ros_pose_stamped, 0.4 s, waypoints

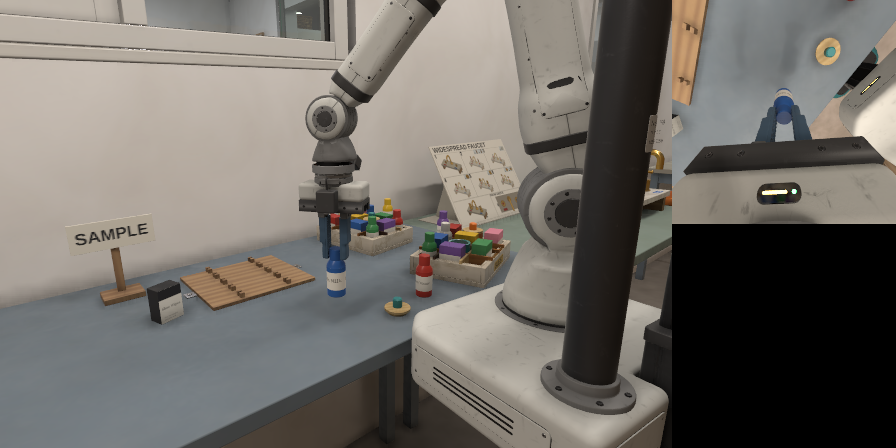R 318 231 136, 0 1 -100, -77 -64 -1, 21. Base. Camera -289 583 368, 83 -49 -25, -51 -86 -3
pose: {position: {x: 0.3177, y: 0.2306, z: 0.1358}, orientation: {x: -0.906, y: 0.423, z: 0.000, w: 0.003}}
gripper: {position: 0.0207}
base: {forward: 0.0000, left: 0.0000, turn_left: 0.000}

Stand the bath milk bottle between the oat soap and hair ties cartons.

pose: {position: {x: 0.3237, y: 0.1527, z: 0.1901}, orientation: {x: -0.906, y: 0.423, z: 0.000, w: 0.001}}
gripper: {position: 0.0000}
base: {forward: 0.0001, left: 0.0000, turn_left: 0.000}
